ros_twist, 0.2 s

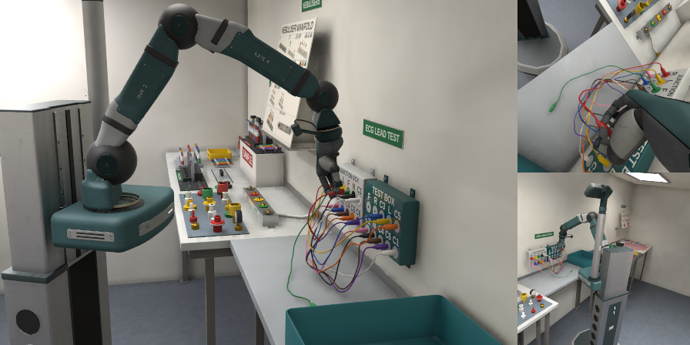R 570 127 247, 41 -50 -77, -22 76 -61, 0, tips 17 36 105, 19 56 108, 6 45 63. Base. Camera 652 -1091 575, -21 95 -22, 98 22 0

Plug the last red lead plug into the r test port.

twist: {linear: {x: 0.105, y: 0.105, z: -0.099}, angular: {x: -0.14, y: 0.13, z: 0.52}}
gripper: {position: 0.000}
thumb: {thumb_x: 0.000, thumb_y: 0.000, thumb_z: 0.000}
index: {index_x: 0.000, index_y: 0.000, index_z: 0.000}
middle: {middle_x: 0.000, middle_y: 0.000, middle_z: 0.000}
cmd_vel: {linear: {x: 0.000, y: 0.000}, angular: {z: 0.00}}
